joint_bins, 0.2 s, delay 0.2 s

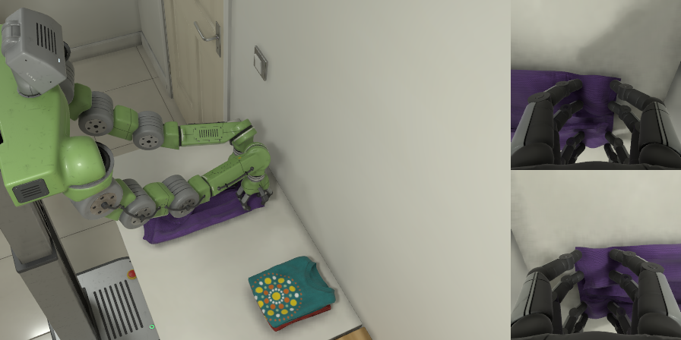R joints -15 31 14 43 146 106 -19, 601 -62 18, 0 0 -100, -100 0 0, 40, tips 19 -28 147, 18 28 147, -18 28 146, -18 -28 146. L joints -16 33 11 43 146 106 -18, 600 50 18, 0 0 -100, 100 0 0, 40, tips 18 28 147, 18 -28 147, -18 -28 146, -18 28 146. Torso joints 750. Base. Camera 62 -1042 1658, 29 53 -79, 90 -43 5

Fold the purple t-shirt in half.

128 126 130 130 127 130 127 63 128 132 128 128 124 128 128 125 128 128 132 128 128 126 129 130 127 129 128 63 128 124 128 128 132 128 128 132 128 128 124 128 128 128 128 128
